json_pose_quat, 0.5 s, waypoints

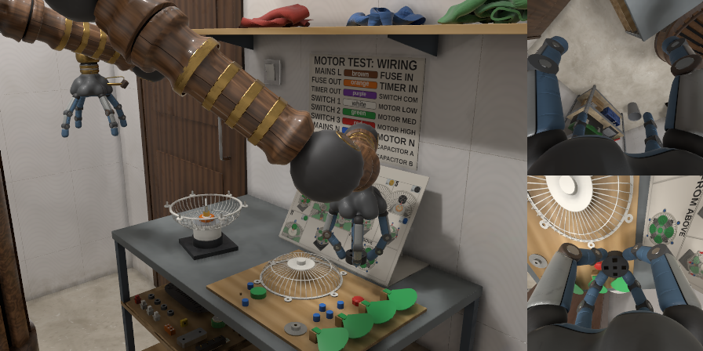R 656 -394 106, 1 0 -100, 52 -85 0, 46, tips 0 -32 178, 32 0 178, 0 33 178, -34 0 178. L 561 559 325, 0 0 -100, 0 -100 0, 195, tips 0 110 179, 110 0 179, 0 -110 179, -110 0 179. Base. Camera -330 -930 634, 73 62 -28, 64 -77 -1
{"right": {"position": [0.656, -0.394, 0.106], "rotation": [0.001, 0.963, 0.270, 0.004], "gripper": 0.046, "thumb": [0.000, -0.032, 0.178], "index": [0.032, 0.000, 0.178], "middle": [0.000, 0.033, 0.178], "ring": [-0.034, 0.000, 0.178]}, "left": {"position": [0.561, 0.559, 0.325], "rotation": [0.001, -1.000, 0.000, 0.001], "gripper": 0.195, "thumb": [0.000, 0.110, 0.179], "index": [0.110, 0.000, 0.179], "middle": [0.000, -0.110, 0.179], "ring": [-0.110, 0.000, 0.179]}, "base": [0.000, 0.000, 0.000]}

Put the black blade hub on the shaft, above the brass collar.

{"right": {"position": [0.644, -0.257, 0.189], "rotation": [-0.002, 0.961, 0.278, 0.000], "gripper": 0.032, "thumb": [0.000, -0.021, 0.174], "index": [0.016, 0.000, 0.171], "middle": [0.000, 0.016, 0.170], "ring": [-0.017, 0.000, 0.171]}, "left": {"position": [0.561, 0.560, 0.324], "rotation": [0.000, -1.000, 0.000, 0.001]}}
